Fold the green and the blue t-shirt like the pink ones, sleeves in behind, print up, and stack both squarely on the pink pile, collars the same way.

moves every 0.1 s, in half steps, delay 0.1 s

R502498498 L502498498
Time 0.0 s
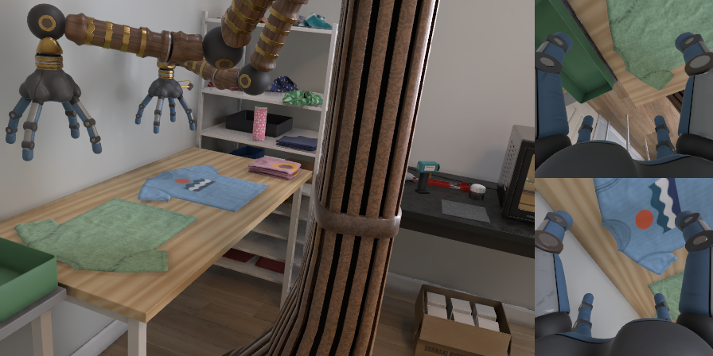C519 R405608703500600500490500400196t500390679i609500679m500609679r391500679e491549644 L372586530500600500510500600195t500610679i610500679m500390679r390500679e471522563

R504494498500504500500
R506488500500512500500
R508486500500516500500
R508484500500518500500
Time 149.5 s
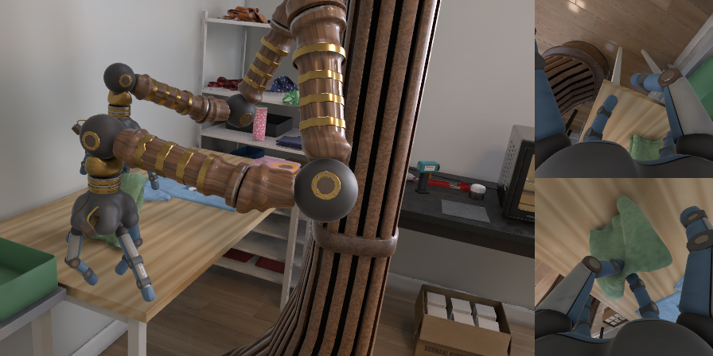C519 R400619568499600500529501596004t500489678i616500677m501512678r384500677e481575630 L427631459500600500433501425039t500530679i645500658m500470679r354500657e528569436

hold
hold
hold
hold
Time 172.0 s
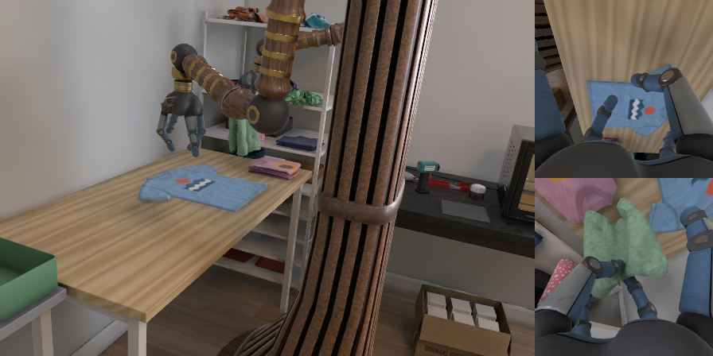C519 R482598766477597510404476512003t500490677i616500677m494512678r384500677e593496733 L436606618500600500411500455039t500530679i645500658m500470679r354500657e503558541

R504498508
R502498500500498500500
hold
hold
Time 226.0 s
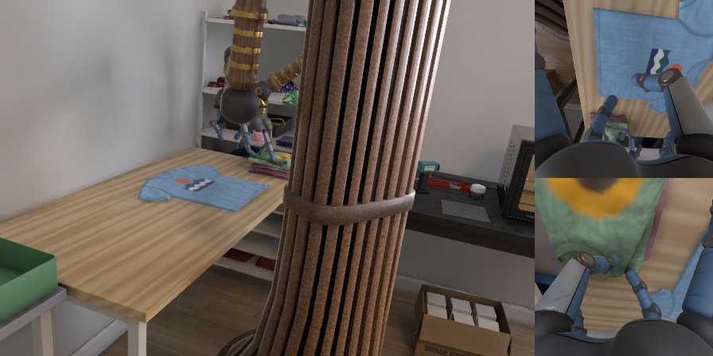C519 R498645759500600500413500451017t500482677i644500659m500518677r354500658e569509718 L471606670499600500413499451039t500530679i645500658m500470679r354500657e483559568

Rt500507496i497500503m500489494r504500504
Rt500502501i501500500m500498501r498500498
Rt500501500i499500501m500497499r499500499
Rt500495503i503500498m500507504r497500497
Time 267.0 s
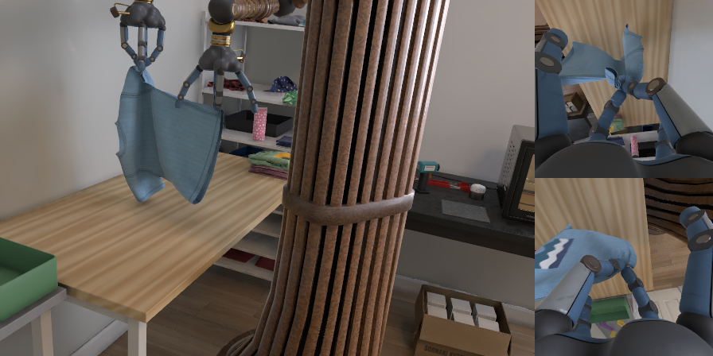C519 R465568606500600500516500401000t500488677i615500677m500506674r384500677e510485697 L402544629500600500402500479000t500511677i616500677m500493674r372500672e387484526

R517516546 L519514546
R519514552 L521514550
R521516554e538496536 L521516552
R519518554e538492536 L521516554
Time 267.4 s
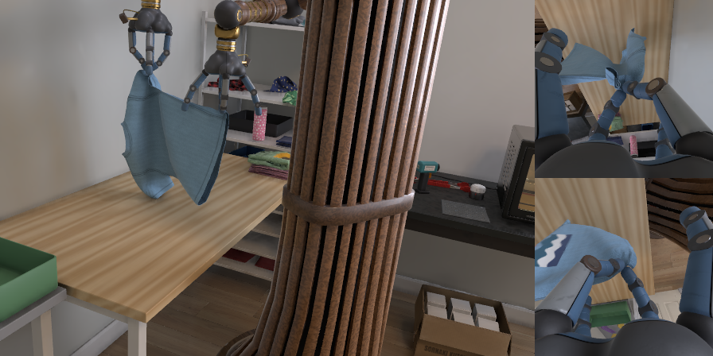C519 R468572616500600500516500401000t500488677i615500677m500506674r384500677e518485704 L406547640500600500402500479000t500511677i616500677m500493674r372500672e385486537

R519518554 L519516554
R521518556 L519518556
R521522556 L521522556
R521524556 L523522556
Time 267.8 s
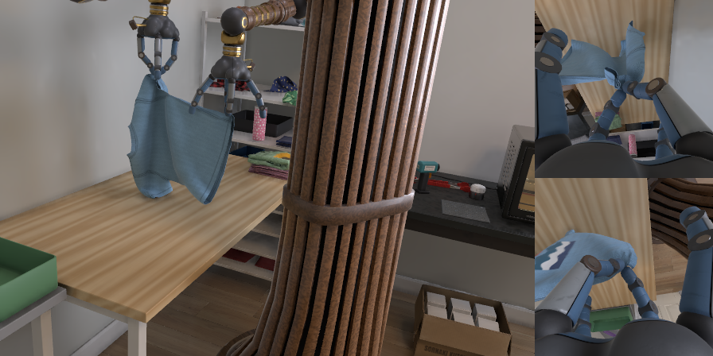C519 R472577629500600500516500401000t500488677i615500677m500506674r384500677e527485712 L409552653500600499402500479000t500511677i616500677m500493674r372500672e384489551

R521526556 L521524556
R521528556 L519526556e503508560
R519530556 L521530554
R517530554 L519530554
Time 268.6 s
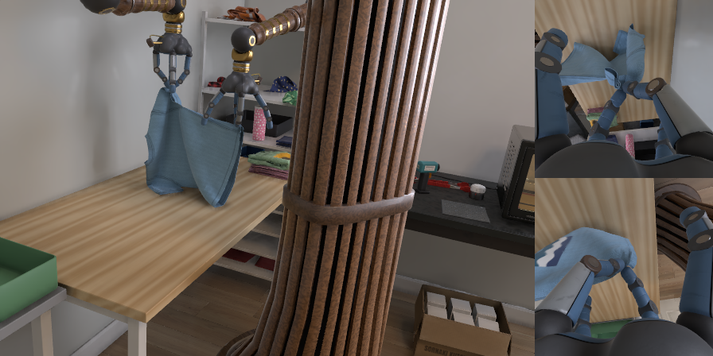C519 R479590652500600500516500401000t500488678i615500677m500506674r384500677e546485723 L416565676500600499402500479000t500511677i616500677m500493674r372500672e387495576

R515534540 L515534540
R514534538 L514532538
R514534536 L514532534
R514532532 L514532532
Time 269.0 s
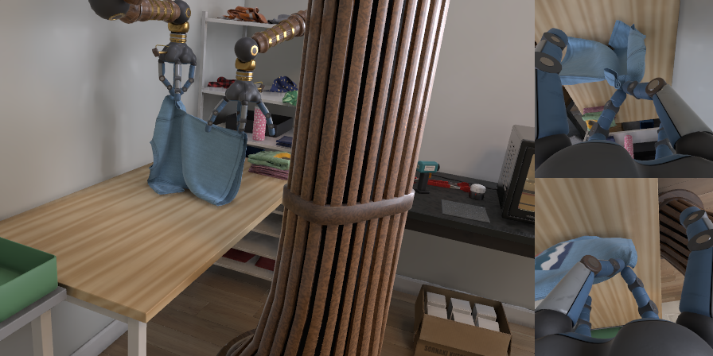C519 R481598661500600500516500401000t500488678i615500677m500506674r384500677e553487725 L419573685500600499402500479000t500511677i616500677m500493674r372500672e391498585

R512530528 L512530530
R512528528 L512526528
R512526526 L510524524
R508522522 L510522522
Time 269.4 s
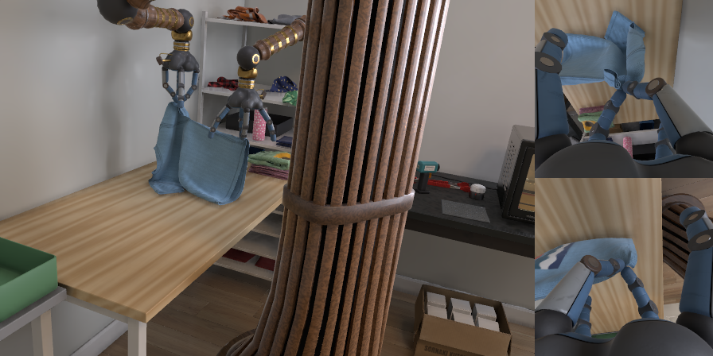C519 R484606669500600500516500401000t500488678i615500677m500506674r384500677e557489725 L421581693500600499402500480000t500511677i616500677m500493674r372500672e394501592

R506512512 L508512512
R504504504
hold
hold
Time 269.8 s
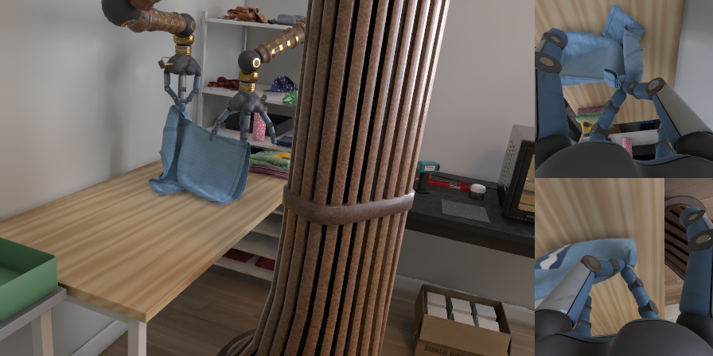C519 R484609672500600500516500401000t500488678i615500677m500506674r384500677e559490726 L422584695500600500402500479000t500511677i616500677m500493674r372500672e396502595

hold
hold
hold
hold
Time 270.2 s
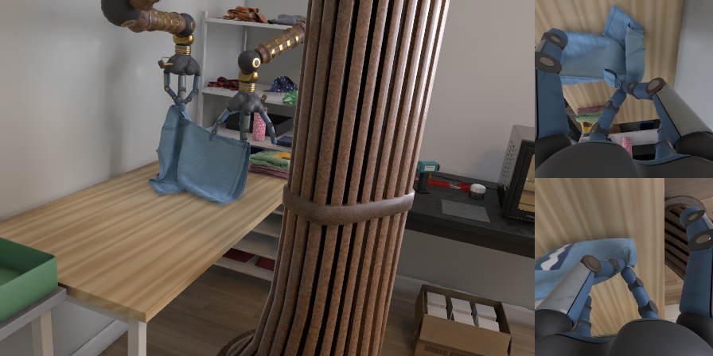C519 R484609672500600500516500401000t500488678i615500677m500506674r384500677e559490726 L422584695500600500402500479000t500511677i616500677m500493674r372500672e396502594

hold
hold
hold
hold
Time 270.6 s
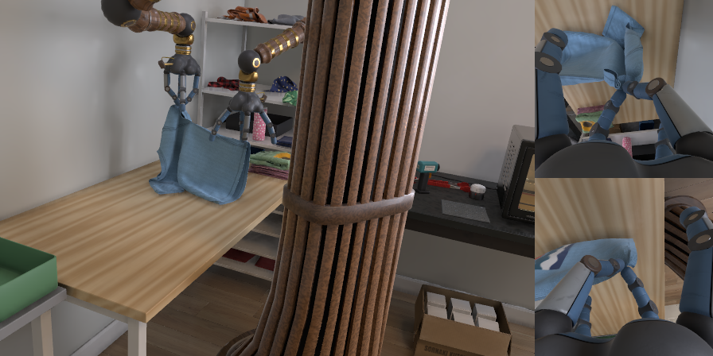C519 R484609672500600500516500401000t500488678i615500677m500506674r384500677e559490726 L422584695500600500402500479000t500511677i616500677m500493674r372500672e396502594

hold
R500498500 L502494500500508500500
R498500500 L502488500500518500500e492482510
R496500502 L502484500500522500500
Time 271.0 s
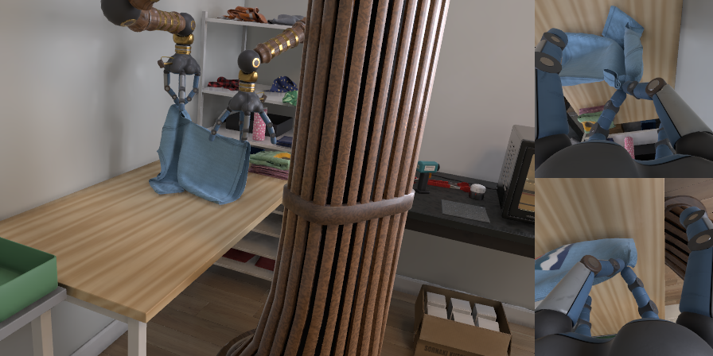C519 R484609672500600500516500401000t500488678i615500677m500506674r384500677e559490726 L422583695500600500401500484000t500511677i616500677m500493674r372500672e396502595

R494500502e492494500 L502484498500524500500
R494500502 L502482498500528500500
R494500502 L502480500500530500500
R494500502 L502480500500530500500
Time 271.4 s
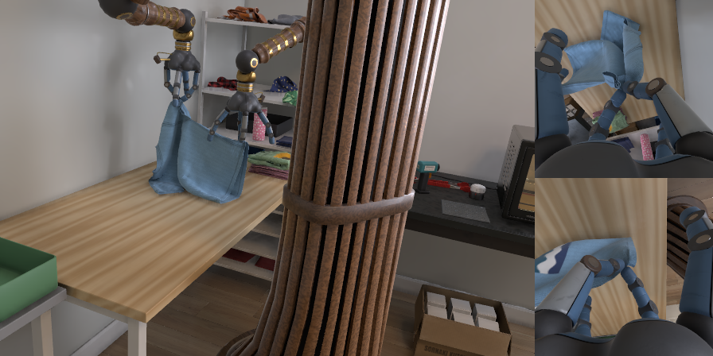C519 R482609673500600500516500401000t500488678i615500677m500506674r384500677e557489725 L422580695500600500400500504000t500511677i616500677m500493674r372500672e393497595

R494500502 L502480500500530500500
R492500502 L502480498500530500500
R492500502 L502480498500532500500
R494500502 L502480498500532500500
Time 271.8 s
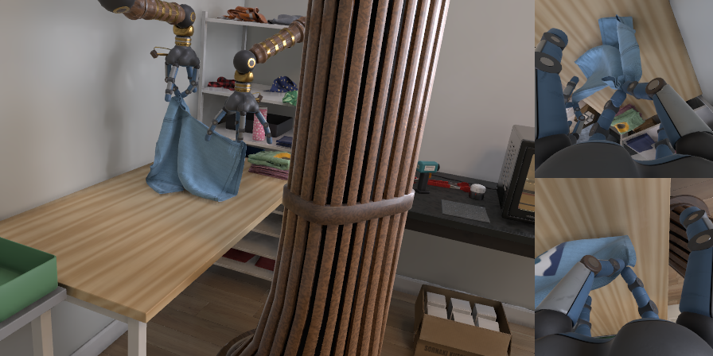C519 R480609673500600500516500401000t500488678i615500677m500506674r384500677e556490725 L422576695500600500403500524000t500511677i616500677m500493674r372500672e392493596

R494500502 L502480500500530500500
R494500502 L502482500500526500500
R494500502 L502482500500524500500e494480508
R496500502 L502484498500522500500e494480508
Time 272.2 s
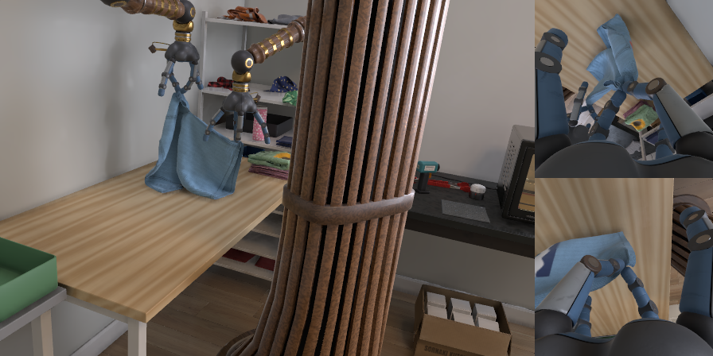C519 R478610674500600500516500401000t500488678i615500677m500506674r384500677e555490724 L421572696500600500412500548000t500511677i616500677m500493674r372500672e390490597

R498500502 L502486498500520500500
R500498500
hold
L504498500500500500500
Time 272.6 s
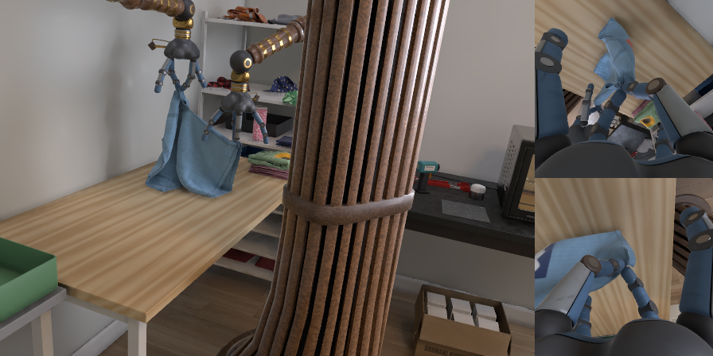C519 R477610674500600500516500401000t500488678i615500677m500506674r384500677e554490724 L421570695500600500418500558000t500511677i616500677m500493674r372500672e389486597

hold
hold
hold
hold
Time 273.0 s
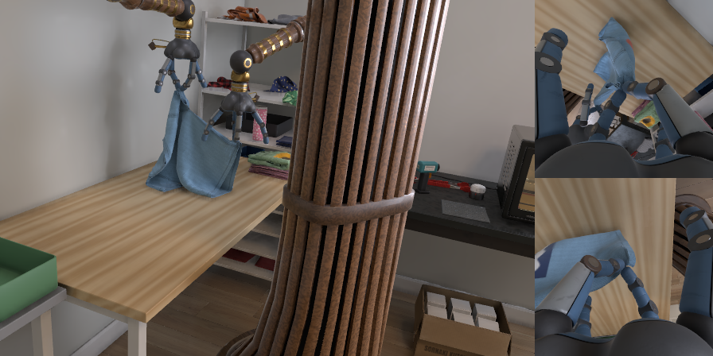C519 R477610674500600500516500401000t500488678i615500677m501506674r384500677e554490724 L421570696500600500418500558000t500511677i616500677m500493674r372500672e389486597

hold
hold
hold
R502486488 L498490486500498500500
R500472474 L494484472500496500500
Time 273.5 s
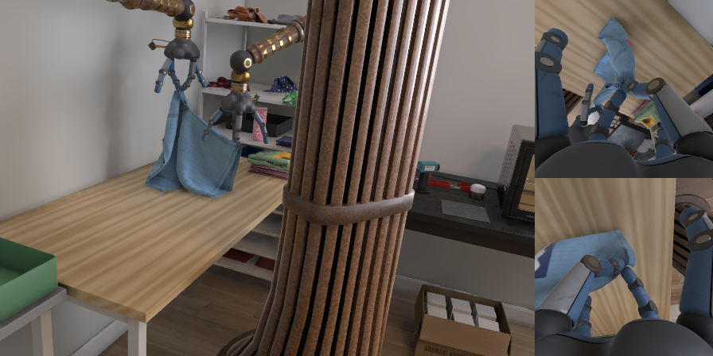C519 R477610674500600500516500401000t500488678i615500677m500506674r384500677e554490724 L421570695500600500418500558000t500511677i616500677m500493674r372500672e389486597

R498464466 L492480466500494500500
R498460464 L490478464500492500500
R498458462 L488476462500492500500
R498458462e480482500 L489476460500492500500
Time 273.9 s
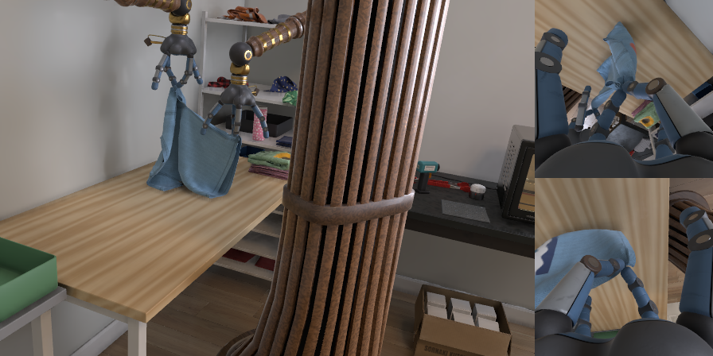C519 R476601667500600500516500401000t500488678i615500677m501506674r384500677e552488724 L419565688500600500415500553000t500511677i616500677m500493674r372500672e386485590

R499456458 L489476458500492500500
R499452456 L489476456500492500500
R497452454 L487474454498490500500
R497452452 L487472452498490500500
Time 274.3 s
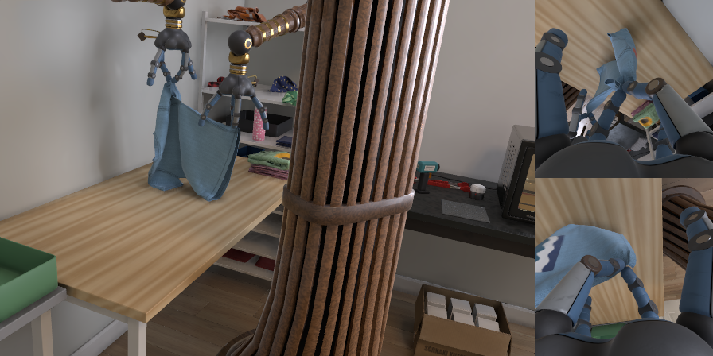C519 R475592658500600500516500401000t500488678i615500677m501506674r384500677e548485724 L415561679500600501412500548000t500511677i616500677m500493674r372500672e383484580

R497450448 L487474450498490500500e489484458
R495450448 L487474448500490500500
R495452446 L487474448500490500500
R495454444e462486486 L485476448498490500500
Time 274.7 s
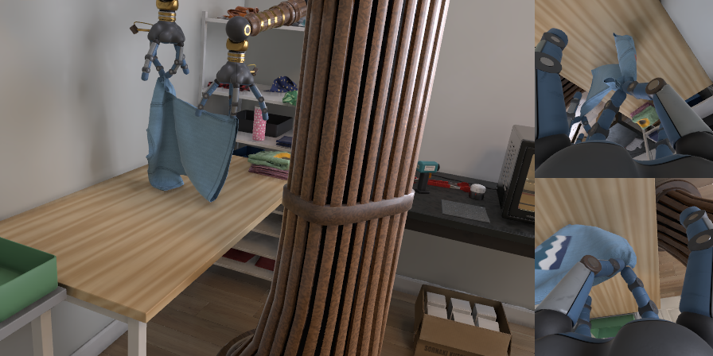C519 R474581646500600500516500401000t500488678i615500677m501506674r384500677e541482722 L411555667500600501409500541000t500511677i616500677m500493674r372500672e381482569

R493454444e458486481 L483476446498490500500
R491454442e456490477 L483478446498490500500
R491458442e456492475 L485478444498488500500
R491460440e454490473 L485480444500488500500
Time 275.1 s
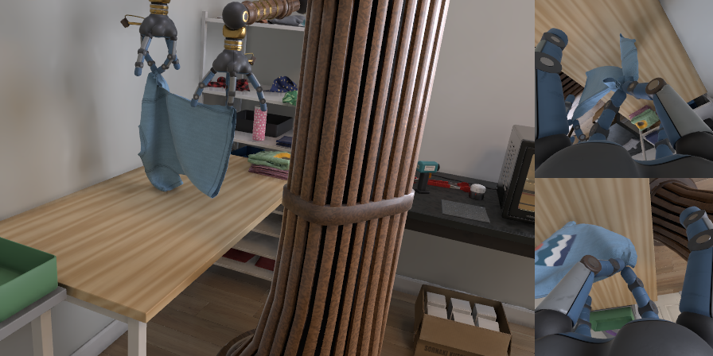C519 R471571634500600500516500401000t500488678i615500677m501506674r384500677e531479717 L407550655500600500406500533000t500511677i616500677m500493674r372500672e380479556

R489460440 L485480444500490500500
R489462440 L485482444498490500500
R489464440 L485482446498490500500
R489468442 L485484448500490500500
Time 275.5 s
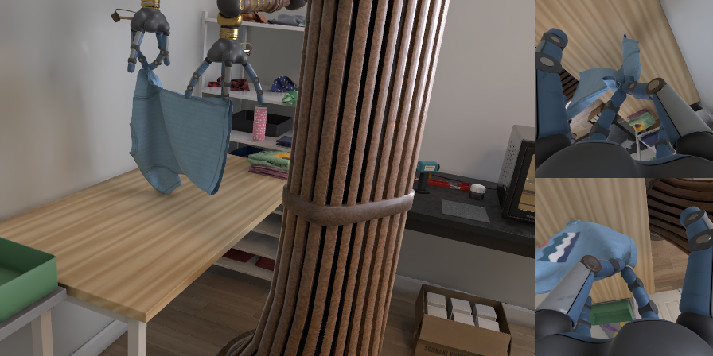C519 R468562620500600500516500401000t500488678i615500677m501506674r384500677e521477710 L403546643500600500403500525000t500511677i616500677m500493674r372500672e381478542

R491470442 L485484448500490500500
R489470444 L487484450498492500500
R489472446e460488466 L487486452498492500500
R491472448 L489488454500492500500
